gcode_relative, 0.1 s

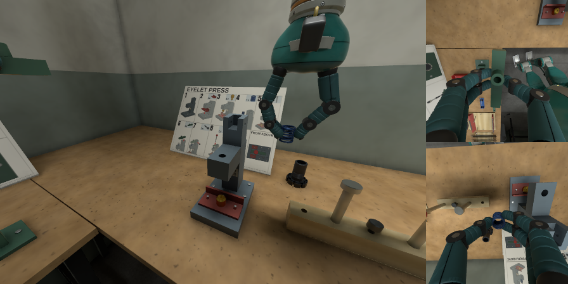R 447 -67 210, -1 0 -100, 26 97 0, 14, tips 0 -15 145, 12 16 146, -12 15 146. L 339 330 313, -1 1 -100, -32 -95 -1, 14, tips 0 16 145, 12 -15 146, -12 -15 146. Base. Head 11 23. Camera 194 18 284, 90 17 -39, 19 -98 0

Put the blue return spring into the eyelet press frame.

T1 G91 G1 X-3.2 Y27.0 Z8.8 A0.0 B0.0 C0.0 S0.0
T2 G91 G1 X0.0 Y0.0 Z0.0 A0.0 B0.0 C0.0 S0.0
